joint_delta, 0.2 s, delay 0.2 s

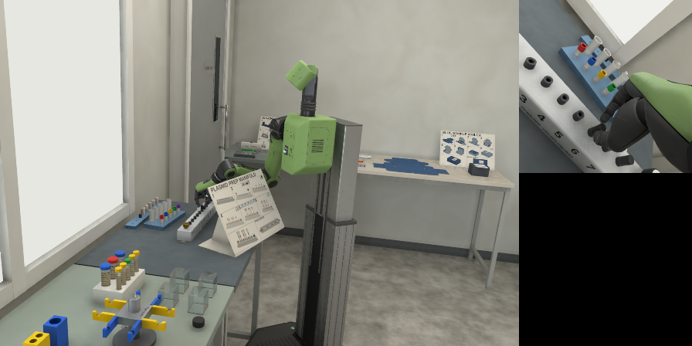R joints -12 32 130 -87 36, 395 -328 87, -1 -19 -98, 92 -39 6, 8, tips 16 30 124, 17 62 126, 7 45 63, -10 43 56. Torso joints 786. Base. Camera 1048 1674 803, -41 -87 -25, -91 41 6

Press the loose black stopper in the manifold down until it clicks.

R541500498409607507t500496500i499506500m500499509r500498509 B500500500
